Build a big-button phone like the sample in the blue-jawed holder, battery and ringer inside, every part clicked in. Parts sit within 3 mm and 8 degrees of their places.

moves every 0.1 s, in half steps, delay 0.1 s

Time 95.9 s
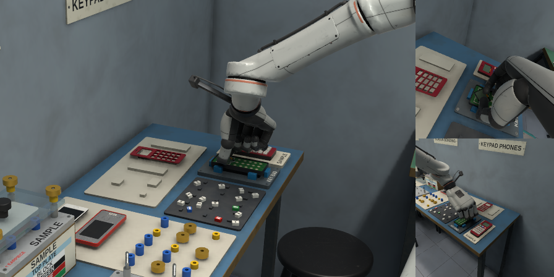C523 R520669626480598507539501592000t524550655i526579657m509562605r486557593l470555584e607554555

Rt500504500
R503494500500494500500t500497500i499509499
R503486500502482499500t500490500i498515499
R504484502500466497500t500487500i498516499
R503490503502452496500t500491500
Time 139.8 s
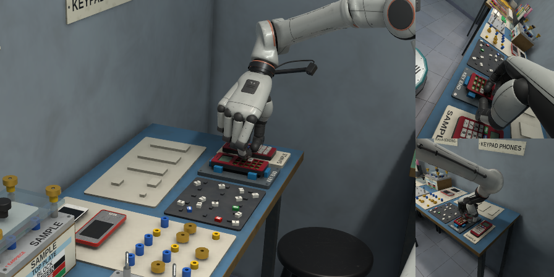C523 R533667629500600500453500412006t524547655i525587657m509561605r486557594l469555585e605567585

R474482475500516500500
R451482455500528500500
R429488434500540500500
R415496425501548502500
R415504425501546504500
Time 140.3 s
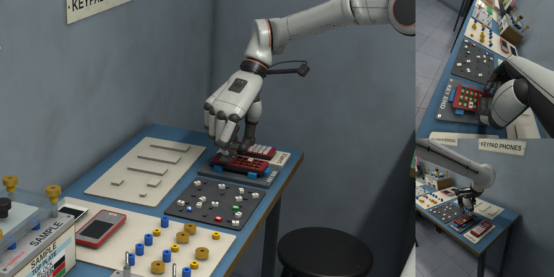C523 R523664620502600500436501424006t524547655i525587657m509561605r486557594l469555585e605563579

R429516434501536504500i501500500
R446528449501526504500
R464530467501514504500
R480526480501506504500i499499500
R492514491
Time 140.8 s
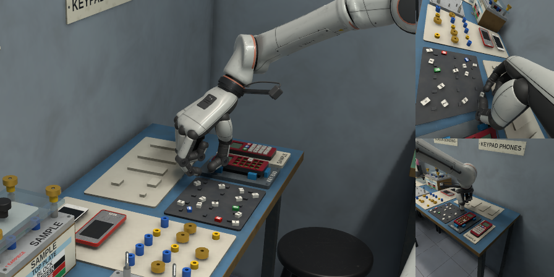C523 R505670604502600500416501446006t524547655i526587657m509561605r486557594l469555585e603561570

R499504496
hold
hold
R498502501
R496506501
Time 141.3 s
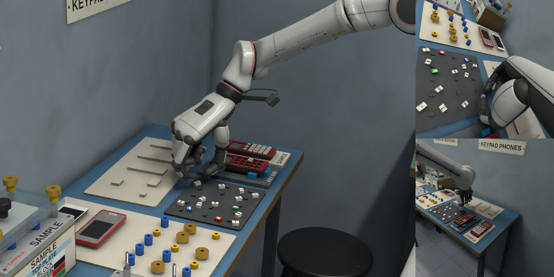C523 R504672604500600500415500447005t524547655i525586657m509561605r486557594l469555585e603560570

R494510500
R494510500
R497506500
R500504500t500503500i500497500
R503502500t500505500i501495500
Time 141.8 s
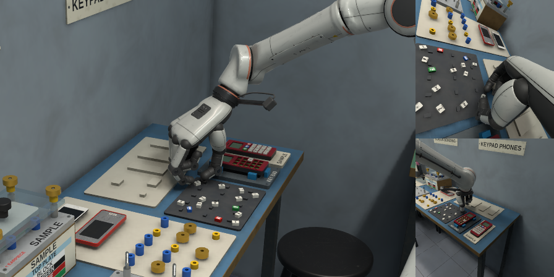C523 R502674604500600500415500447005t524547655i525586657m509561605r486557594l469555585e601562571

Ri501494500
Rt500504500i501494500
Rt500503500i500494500
Rt500499499i500499499
Rt500501498i500497497m500500498r500500498l501501498
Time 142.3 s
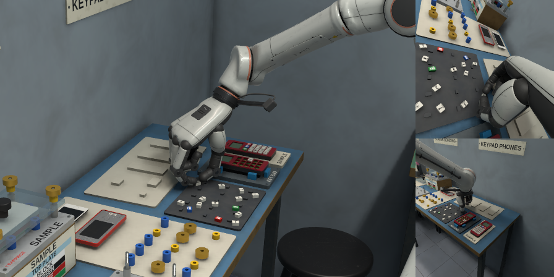C523 R502675604500600500415500447000t524551655i526581658m509561605r486557594l469555585e601562571

Rt501503498i501496497m500500495r500500496l501501496
R503494500r500500496
R508474504500504500500m500500495r500500496l501501496
R516454507498512501500t500504498m500500495r500500496l501501497
R523448512498524501500r500501496l501501497
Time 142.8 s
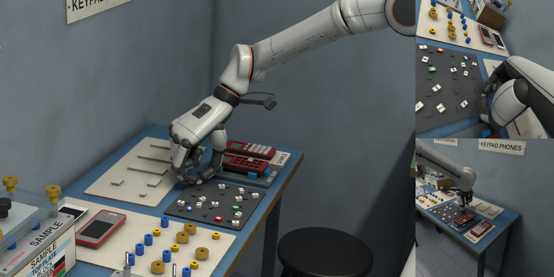C523 R503671605500600500414500449000t525550655i526580657m509562599r486557589l470557580e604560569

R527456514497536500500m500500496r500501496l500501497
R527472514497546500500m500500496r500501496l500501497
R526488515498552501500
R526494515498554501500m500501497r499501497l500501498
R526494512498556501500
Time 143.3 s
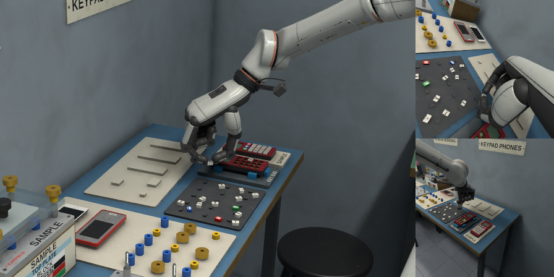C523 R510664608499600498401498487000t524551655i526580657m509562593r486558583l470558575e616552561

R526494512498556501500
R526496512500554500500m500501500r500502499
R522496510500546500500
R518496509500538500500
R518498509502536499500
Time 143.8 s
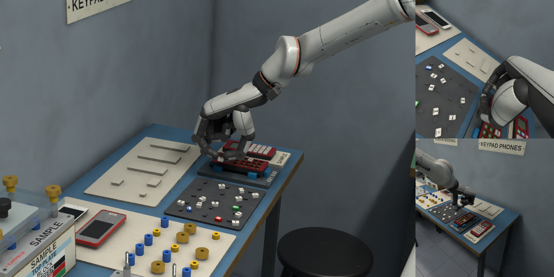C523 R516663611496600496405498532000t524551655i526580657m509563591r486560581l469559574e623549554

R516498507502534499500
R512498505500530500500
R514498507500528500500
R514498507502528499500
R515500506502528499500
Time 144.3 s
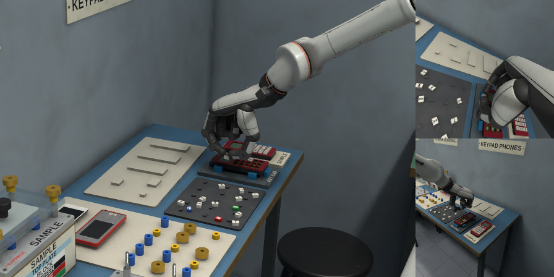C523 R520662614495600496420498560000t524551655i526580657m509563591r486560581l469559574e627548550

R514500507500528500500
R514500507500530500500
R515500506500534500500
R518500509503538500500
R522502510503544500500
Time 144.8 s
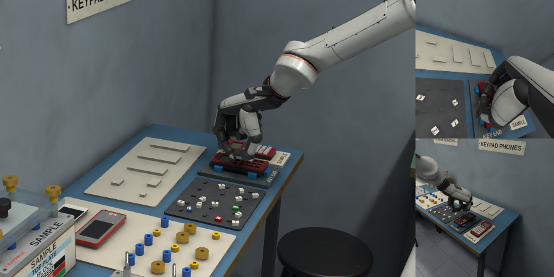C523 R523663616493600498441498581000t524551655i526580657m509563591r486560581l469559574e629548548

R523502512501550502500
R524504513501556502500
R524504513500556500500
R526504512500556500500
R526504512500556500500
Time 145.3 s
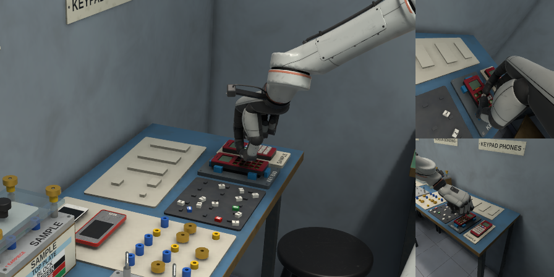C523 R529663619491600502485496599000t524551655i526580657m509563591r486560581l469559574e626548548

R526506512500556500500
R523508512500550500500
R521510509499544498500
R516514507499536498500
R512514505502524499500
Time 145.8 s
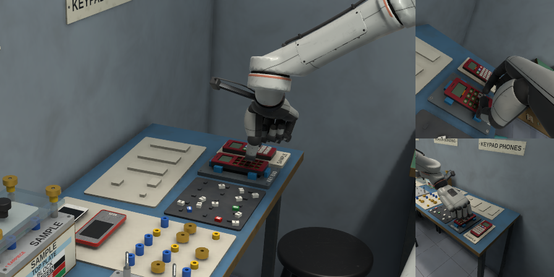C523 R536665623491599507533496594000t524551655i526580657m509563591r486560581l469559574e618550551

R510510502500512497500
R506502500499504498500
hold
hold
R501502502500502500500
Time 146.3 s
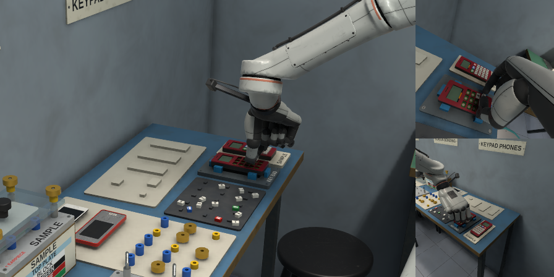C523 R537667624492599508544496590000t524551655i526580657m509563591r486560581l469559574e614551552

R501506502500506500500
R502506499
R502504499
hold
R503502497499500498500
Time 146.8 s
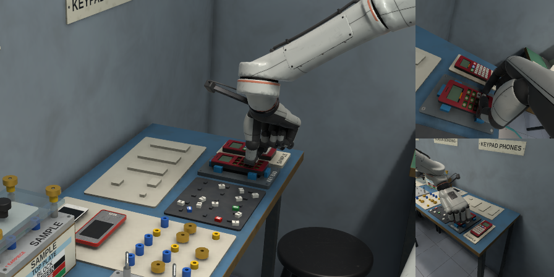C523 R537668624493599509546496589000t524551655i526580657m509563591r486560581l469559574e613552553

R502502499496502493500
R500502500492502488500
R498500501495500491500
hold
R502498499
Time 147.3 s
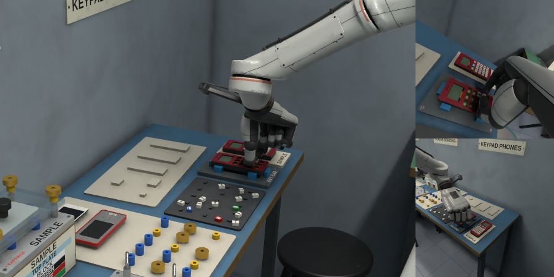C523 R538669624499600505547496588000t524551654i526580657m509563592r486560581l469559574e609553554

hold
Ri500497499
Rt500501500i500499500
Rt500499500i500501500
Rt500498500
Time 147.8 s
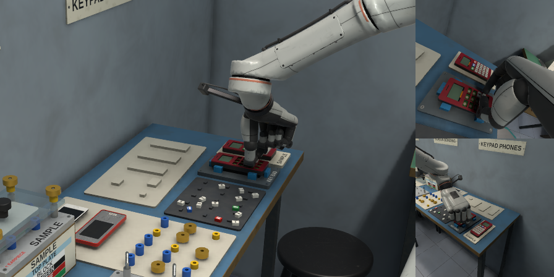C523 R537669624499600505547496588000t524551654i526581657m509563592r486560581l469559574e609553554

Rt500497500i500502500
Rt500496500i499506500m500499503r500499502l500499502
Rt500498500i499505499m500499507r500498506l500500504
Rm500500508r500499505l501497507
Rm500500504r500500505l501498505
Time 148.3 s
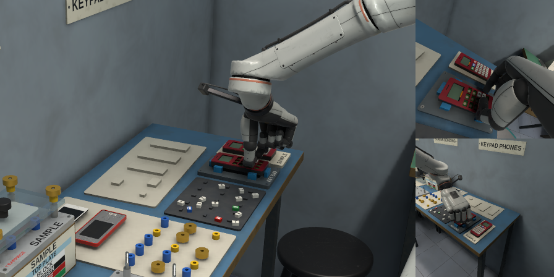C523 R537669624499600505547496588005t524547654i525586657m509562595r486559584l469558576e609553554

R503496500m500500503r500501504l500500502
R502494499m500500503r500500503l500500502
R500492497494500500500m500500503r500500503l501499503
R499490493489500499500i500499500m500500503l501498503
R500492484m500500503r500499502l501500502
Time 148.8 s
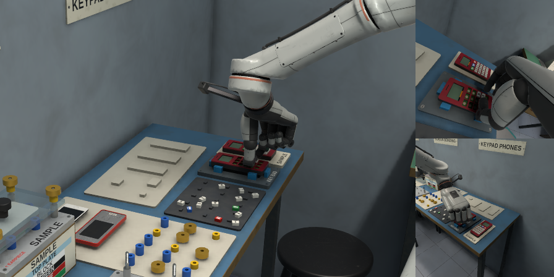C523 R537668623499600504547497588006t524547654i525587657m509562601r486559591l469556582e610553554

R501496476497498500500m500500503l500500501
R502504480r500499502
R502510493
R501512502r500499501
R501510502
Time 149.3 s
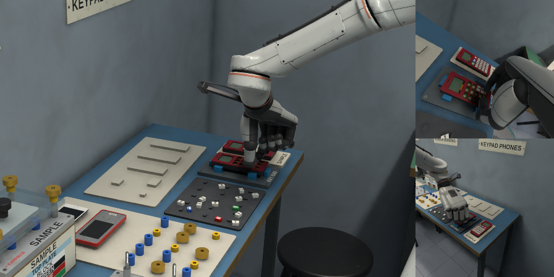C523 R537668619500600500546500589005t524547654i525586656m509562605r486558593l469556585e610553553

hold
R502504499
R502496499i499501502
R502488499
R502488499
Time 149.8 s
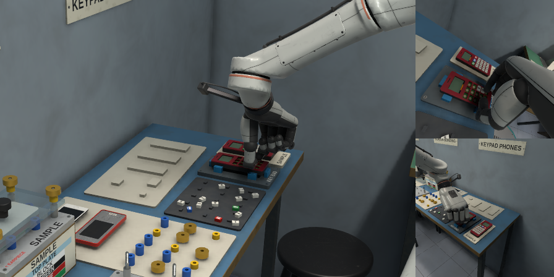C523 R537668620500600500546500589005t524547654i525586656m509562605r486557594l469556585e610553553

hold
hold
Ri500500499
R499498498t500502500i500497499
R489490491500502500500r500500499l501500499
R475482477500504500500i500498500r499500500l501500500
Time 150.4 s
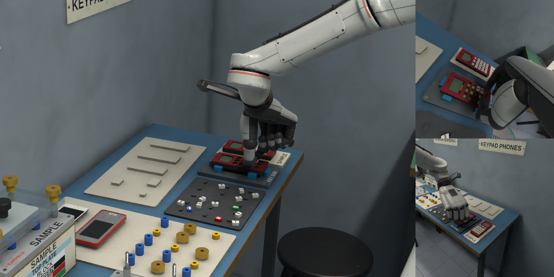C523 R537667619500600500546500589004t524548654i525585656m509562605r486557594l469556585e610553553

R453482453500504500500t500501499i500498499
R433486436500504500500t500500501i500499500r500500501
R422490427500506500500t500501499i500498499r500500499
R422496427497506500500t500500501i500500501r501500500
R421500425497506500500
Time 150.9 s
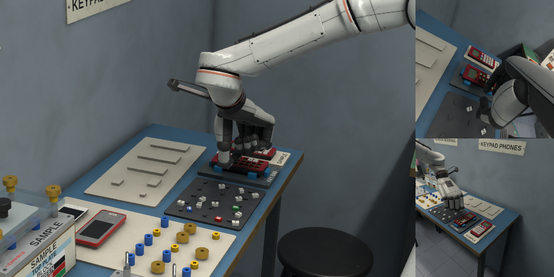C523 R520663604500600501551499586001t524550654i525584656m509562605r486557593l470556584e602556551

R422504427498506501500
R422508427498504501500
R425512430498504501500r499500500
R438522442
R455532457497502503500
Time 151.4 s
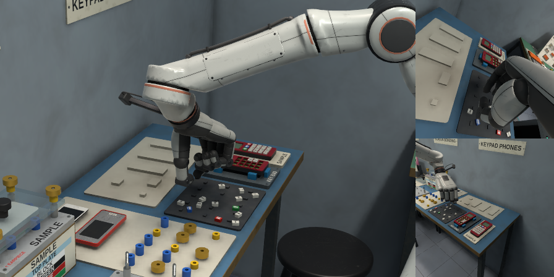C523 R499665584501600501555499584002t524550655i525584657m509562605r486557594l470556585e584567546

R471532472
R481524484
R493512495
hold
hold
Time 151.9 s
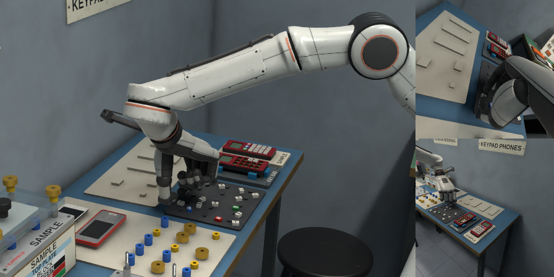C523 R493672578500600500556500583002t524550655i525584657m509562605r486557594l470556585e576574544

hold
hold
hold
R503496503
hold
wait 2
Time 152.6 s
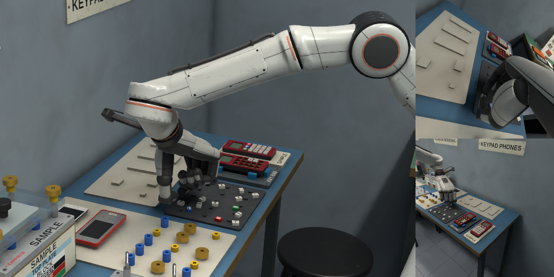C523 R493672579500600500555500583002t524550655i525584657m509562605r486557594l470556585e577574544

R508502504
R512506505
R512510505
R510510505
R508508504
R504504502t500503500i500496500
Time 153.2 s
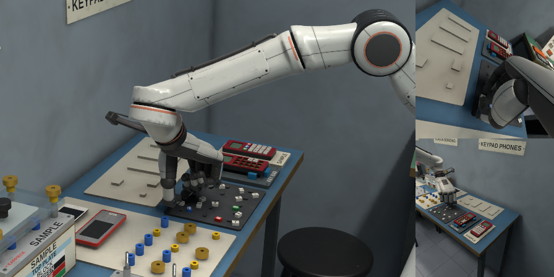C523 R495674580500600500555500583002t524550655i525584657m509562605r486557594l470556585e578573544

Rt500505500i501494500
hold
Rt500504500i501494500
Rt500499500i500499500
Rt500501498i500497498r500500499l500500499
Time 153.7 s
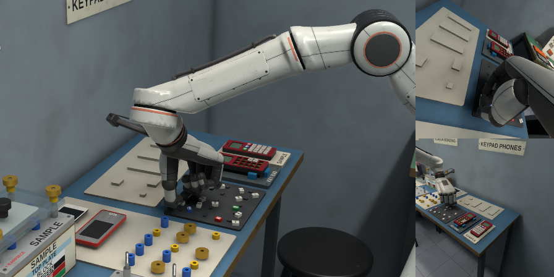C523 R495675580500600500555500583000t524554655i526579658m509562605r486557594l470556585e578573544

R504496502500498500500t501503497i501496496m500500496r500500496l500500496
R508478506500496500500l501500496
R513456512501492502500t501505498i501496498m500500495r500500496l501501496
R524446522501480502500i500496499m500500495r500500496l501501496
R533452533501466502500r500501496
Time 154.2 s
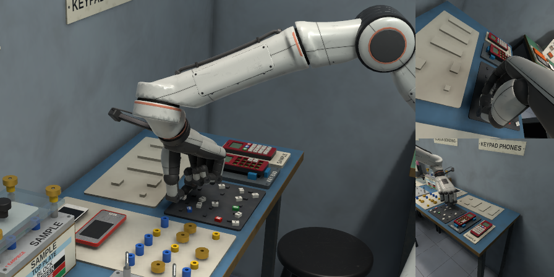C523 R497669582499600500551500586000t525553655i527578657m509562600r486557589l470556580e584567545

R538468539503456503500m500500496r500501496l500501497
R540484542504448505500m500500496r500501496l500501497
R543490542504444505500
R543492542503444503500m500501497r500502498l500501498
R545492543504444505500
